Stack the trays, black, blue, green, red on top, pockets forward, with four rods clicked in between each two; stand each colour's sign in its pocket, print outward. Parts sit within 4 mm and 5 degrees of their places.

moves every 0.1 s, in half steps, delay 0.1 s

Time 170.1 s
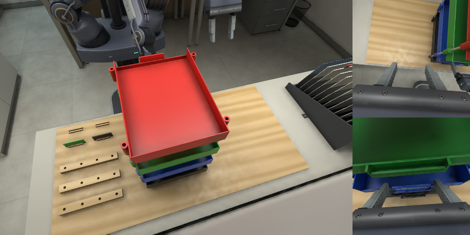C558 R483655367519571432404500473096e448564463 L543605393512591460404500471059e509537489

hold
R495494510
R489486531
R469484544
R440488546
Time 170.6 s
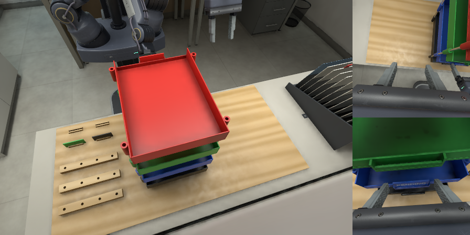C558 R480653373519571432404500473096e445562468 L543605393512591460404500471059e509537489

R414498529
R399510506
R395520482
R397524467
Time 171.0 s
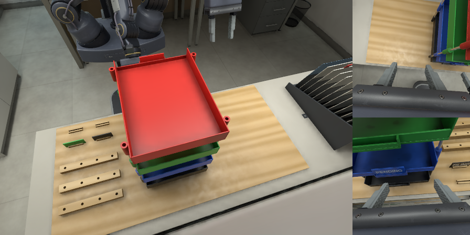C558 R464654375519571432404500473096e440556469 L543605393512591460404500471059e509537489

R399528458
R404530451
R408532443e475504392
R416536440e474514390
